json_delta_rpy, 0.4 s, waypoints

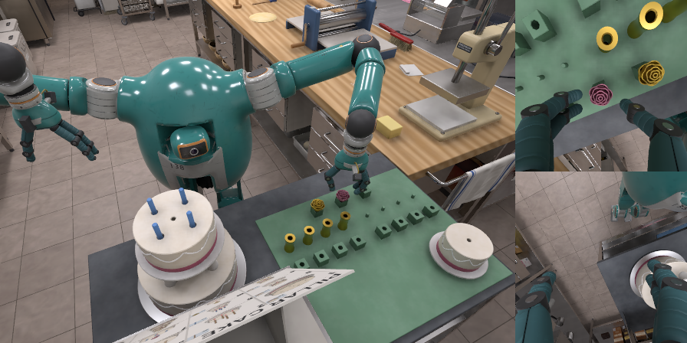R 260 -278 297, 0 0 -100, 0 100 0, 126, tips 0 -75 146, 12 74 147, -12 74 147. L 253 460 89, 0 1 -100, -15 -99 -1, 53, tips 0 36 146, 12 -35 147, -12 -35 147. Base. Camera 854 168 786, -71 4 -71, 8 100 -2

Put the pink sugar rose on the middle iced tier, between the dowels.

{"right": {"position": {"x": 0.4, "y": 0.1, "z": -0.3}}, "left": {"position": {"x": -1.7, "y": 1.3, "z": -32.7}, "rotation": {"roll": 0.0, "pitch": 0.2, "yaw": 0.4}, "grip": 0.28, "thumb": {"thumb_x": 0.0, "thumb_y": -9.8, "thumb_z": 0.1}, "index": {"index_x": 0.0, "index_y": 9.6, "index_z": 0.1}, "middle": {"middle_x": 0.0, "middle_y": 9.2, "middle_z": 0.1}}}
